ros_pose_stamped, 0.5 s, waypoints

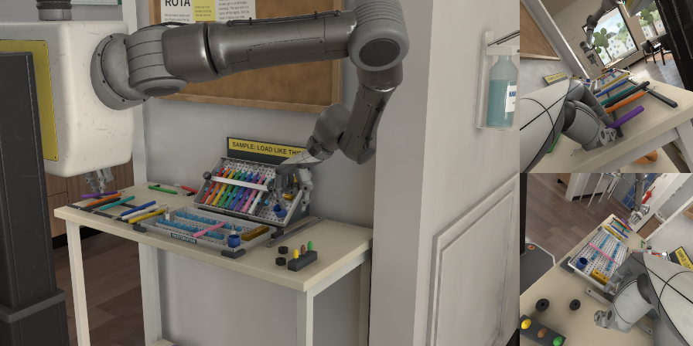R 472 -269 117, 0 0 -100, -1 100 0, 22, tips 14 25 134, 17 78 135, 7 47 80, -11 44 71. L 491 486 21, -14 -43 -89, 0 90 -44, 0, tips 17 -39 134, 17 -62 135, 7 -47 77, -11 -43 68. Camera -645 -1021 545, 77 59 -25, 60 -80 -1
right_pose: {position: {x: 0.4722, y: -0.2692, z: 0.1166}, orientation: {x: 0.005, y: -1.000, z: 0.000, w: 0.002}}
right_gripper: {position: 0.0217}
right_thumb: {thumb_x: 0.0143, thumb_y: 0.0245, thumb_z: 0.1336}
right_index: {index_x: 0.0166, index_y: 0.0777, index_z: 0.1353}
right_middle: {middle_x: 0.0067, middle_y: 0.0471, middle_z: 0.0798}
right_ring: {ring_x: -0.0108, ring_y: 0.0437, ring_z: 0.0709}
left_pose: {position: {x: 0.4911, y: 0.4858, z: 0.0208}, orientation: {x: -0.013, y: -0.972, z: 0.223, w: 0.067}}
left_gripper: {position: 0.0000}
left_thumb: {thumb_x: 0.0167, thumb_y: -0.0391, thumb_z: 0.1338}
left_index: {index_x: 0.0173, index_y: -0.0619, index_z: 0.1355}
left_middle: {middle_x: 0.0071, middle_y: -0.0471, middle_z: 0.0765}
left_ring: {ring_x: -0.0109, ring_y: -0.0433, ring_z: 0.0682}

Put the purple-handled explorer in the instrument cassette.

right_pose: {position: {x: 0.4720, y: -0.2690, z: 0.1167}, orientation: {x: 0.005, y: -1.000, z: 0.000, w: 0.002}}
right_gripper: {position: 0.0215}
right_thumb: {thumb_x: 0.0148, thumb_y: 0.0243, thumb_z: 0.1337}
right_index: {index_x: 0.0165, index_y: 0.0768, index_z: 0.1353}
right_middle: {middle_x: 0.0067, middle_y: 0.0475, middle_z: 0.0792}
right_ring: {ring_x: -0.0113, ring_y: 0.0435, ring_z: 0.0703}
left_pose: {position: {x: 0.4889, y: 0.4693, z: 0.0715}, orientation: {x: -0.011, y: -0.972, z: 0.224, w: 0.065}}
left_thumb: {thumb_x: 0.0175, thumb_y: -0.0492, thumb_z: 0.1307}
left_index: {index_x: 0.0191, index_y: -0.0506, index_z: 0.1317}
left_middle: {middle_x: 0.0071, middle_y: -0.0472, middle_z: 0.0717}
left_ring: {ring_x: -0.0109, ring_y: -0.0443, ring_z: 0.0632}
